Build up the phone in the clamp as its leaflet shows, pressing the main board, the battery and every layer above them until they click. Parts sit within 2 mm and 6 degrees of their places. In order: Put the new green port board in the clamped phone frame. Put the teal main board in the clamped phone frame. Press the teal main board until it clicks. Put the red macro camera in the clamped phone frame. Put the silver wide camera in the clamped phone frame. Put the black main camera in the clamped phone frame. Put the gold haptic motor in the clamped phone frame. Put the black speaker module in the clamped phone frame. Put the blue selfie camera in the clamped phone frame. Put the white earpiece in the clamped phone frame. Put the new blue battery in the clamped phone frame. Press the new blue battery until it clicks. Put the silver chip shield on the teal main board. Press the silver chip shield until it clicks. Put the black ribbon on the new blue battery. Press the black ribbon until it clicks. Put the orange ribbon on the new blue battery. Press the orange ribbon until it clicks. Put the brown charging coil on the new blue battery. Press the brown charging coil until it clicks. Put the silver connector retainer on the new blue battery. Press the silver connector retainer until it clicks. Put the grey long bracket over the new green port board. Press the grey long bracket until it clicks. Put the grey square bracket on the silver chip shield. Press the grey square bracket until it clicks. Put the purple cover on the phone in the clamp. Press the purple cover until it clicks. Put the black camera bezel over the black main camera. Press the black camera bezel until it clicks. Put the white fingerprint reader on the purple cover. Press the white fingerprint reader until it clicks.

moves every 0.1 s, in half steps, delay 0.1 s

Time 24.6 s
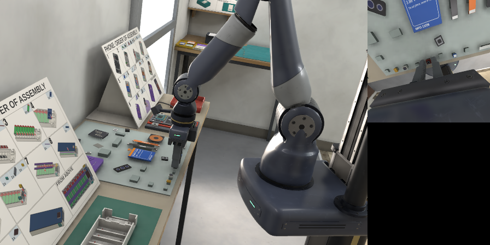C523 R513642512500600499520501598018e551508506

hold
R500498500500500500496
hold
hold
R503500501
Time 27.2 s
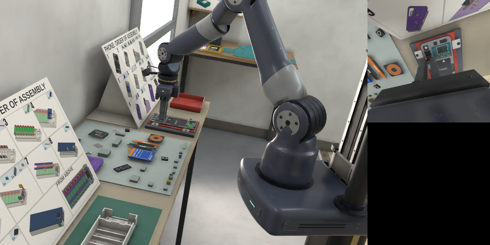C523 R500639585500600499520501598011e545522542

hold
hold
hold
hold
R501498497
hold
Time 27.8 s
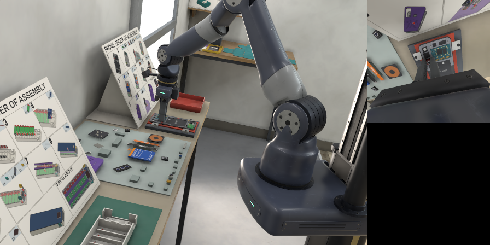C523 R500639585500600499520501598011e545522542

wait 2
R502500499
R502502499
R502504499
R502504499
R502504499
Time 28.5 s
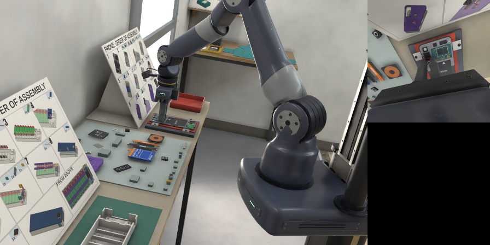C523 R500640584500600499520501598011e545522542

R500504500
hold
hold
R502502499
hold
R502500499500500500505
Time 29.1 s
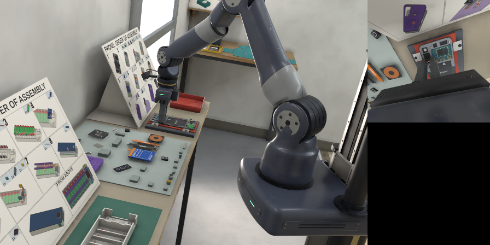C523 R500640585500600499520501598011e545523543

hold
hold
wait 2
R500494500
R500488500
R502488499
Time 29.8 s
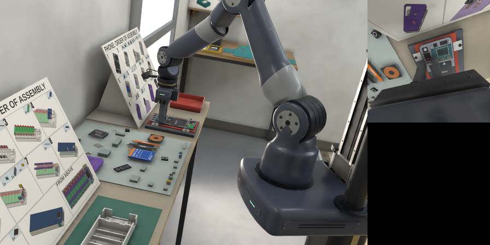C523 R500640584500600499520501598016e545522542

hold
hold
hold
R502484482500508500503
R505470458500516500500
R509474427500532500500
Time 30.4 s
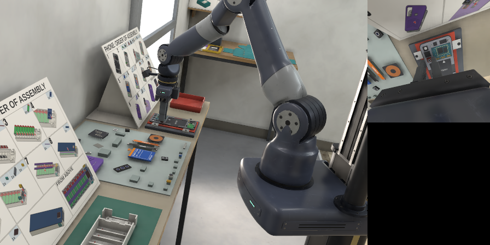C523 R500636582500600499524501597019e547519539

R512490403500548500500
R513498390500556500500
R515498386500556500500
R516498391500556500500
R514500392498556501500
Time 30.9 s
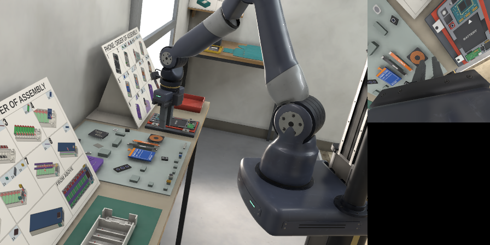C523 R503634555500600500564500577019e551511523

R513500390498556501500
R513500390498556501500
R513500387498558501500
R513500390497556499500
R513498390497556499500
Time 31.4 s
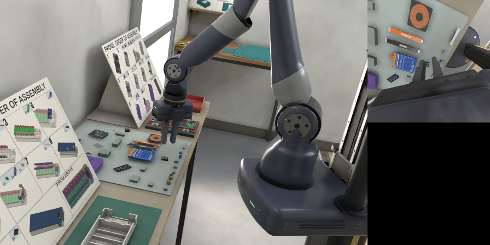C523 R507634525500600500594500533019e555506509

R514500392498556501500
R513504397498554501500
R510510407497550499500
R506520438497536499500
R503530469500520500500
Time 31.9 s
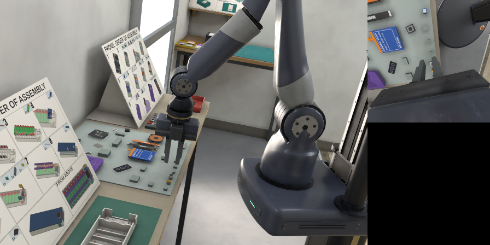C523 R510636498500600500599500486019e555506499

R501522490500508500500
hold
R498498501498500501500
hold
R501500502
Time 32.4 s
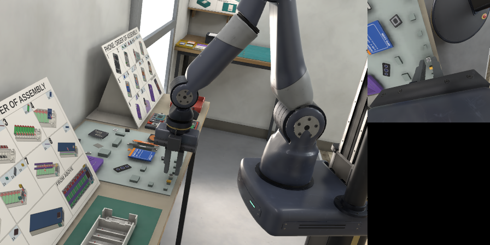C523 R510639495500600500598500480019e552507498

R501510502
R501518502
R499514503
hold
hold
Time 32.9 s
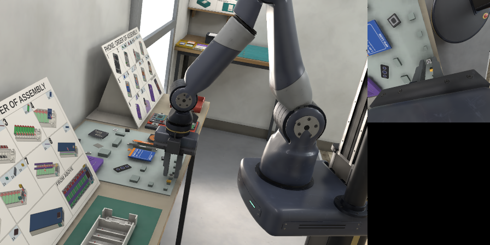C523 R510642496500600500598500480019e550508498

hold
hold
hold
R501500502
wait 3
R501498502500500500495
hold
R500500500500500500495
R500500500500500500496
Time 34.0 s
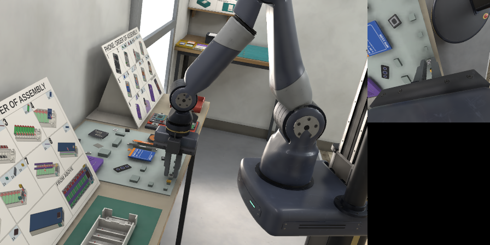C523 R510642496500600500598500480012e550508498

R500500500500500500497
hold
R501500502500500500497
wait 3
R500476507
R498454518
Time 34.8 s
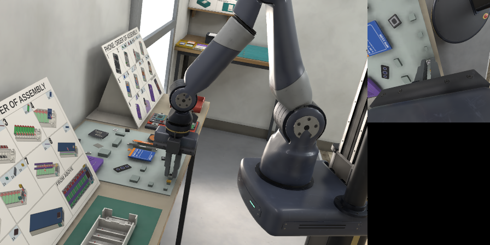C523 R510640496500600500598500480011e552507499

R490458550
R485476582
R480490600
R480498603
R481500604
